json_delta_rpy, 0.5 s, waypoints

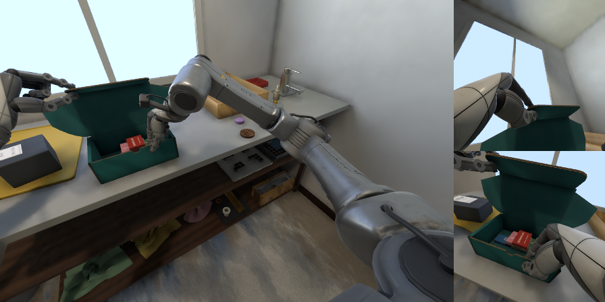R 613 6 73, -7 40 -91, 99 16 0, 0, tips 17 39 133, 18 59 134, 7 48 68, -11 46 60. L 672 150 238, 59 -76 -27, -49 -8 -87, 0, tips 17 -38 134, 18 -58 135, 7 -49 68, -11 -47 60. Base. Head -22 38. Camera 135 -32 392, 72 -30 -62, -38 -92 0

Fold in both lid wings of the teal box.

{"right": {"position": {"x": -0.2, "y": 0.0, "z": 0.5}, "grip": 0.12, "thumb": {"thumb_x": -1.6, "thumb_y": -9.4, "thumb_z": 0.6}, "index": {"index_x": -1.9, "index_y": 11.4, "index_z": 0.3}, "middle": {"middle_x": -0.4, "middle_y": -1.2, "middle_z": 10.6}, "ring": {"ring_x": 0.1, "ring_y": -2.3, "ring_z": 10.4}}, "left": {"position": {"x": -0.1, "y": 1.4, "z": -0.1}, "grip": 0.13, "thumb": {"thumb_x": -1.0, "thumb_y": 8.8, "thumb_z": 0.0}, "index": {"index_x": -1.9, "index_y": -12.4, "index_z": -0.3}, "middle": {"middle_x": 0.1, "middle_y": 0.8, "middle_z": 9.2}, "ring": {"ring_x": 0.1, "ring_y": 2.6, "ring_z": 9.5}}}
